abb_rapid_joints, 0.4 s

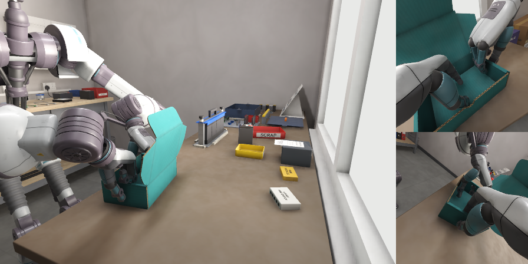R joints 82 33 -65 82 103 -74 -71, 708 -40 40, -2 12 -99, -30 95 12, 0, tips 24 49 152, 24 73 153, 9 56 76. L joints 59 40 -53 119 24 -75 69, 664 64 36, 5 -24 -97, -100 -5 -4, 21, tips 22 -29 153, 22 -88 154, 8 -54 92. Torso joints 472. Base. Camera 1187 -389 364, -53 81 -26, 83 55 0
T_ROB_R: MoveAbsJ [81.7,33.1,-65.1,82.3,103.4,-73.6,-70.6], vmax, fine, tool0;
T_ROB_R: g_MoveTo 0.0;
T_ROB_R: Set_thumb [23.5,49.1,151.9];
T_ROB_R: Set_index [24.4,73.2,152.9];
T_ROB_R: Set_middle [8.5,56.3,75.9];
T_ROB_L: MoveAbsJ [59.3,40.0,-53.2,118.9,23.7,-75.0,68.5], vmax, fine, tool0;
T_ROB_L: g_MoveTo 21.3;
T_ROB_L: Set_thumb [21.6,-29.3,153.1];
T_ROB_L: Set_index [22.3,-87.9,154.4];
T_ROB_L: Set_middle [8.3,-54.2,92.3];
Set_torso [472.3];
Set_base [0.0,0.0,0.0];

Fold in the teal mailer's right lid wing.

T_ROB_R: MoveAbsJ [81.2,32.4,-65.8,80.6,103.0,-73.8,-71.2], vmax, fine, tool0;
T_ROB_R: Set_thumb [23.7,62.1,147.5];
T_ROB_R: Set_index [26.6,62.1,149.3];
T_ROB_R: Set_middle [8.4,55.5,79.8];
T_ROB_L: MoveAbsJ [65.4,45.6,-58.0,117.6,38.0,-66.3,41.2], vmax, fine, tool0;
T_ROB_L: g_MoveTo 23.1;
T_ROB_L: Set_thumb [21.6,-27.7,152.9];
T_ROB_L: Set_index [22.3,-88.4,154.4];
T_ROB_L: Set_middle [8.5,-54.2,93.0];
Set_torso [470.9];
Set_base [0.0,-0.1,0.0];
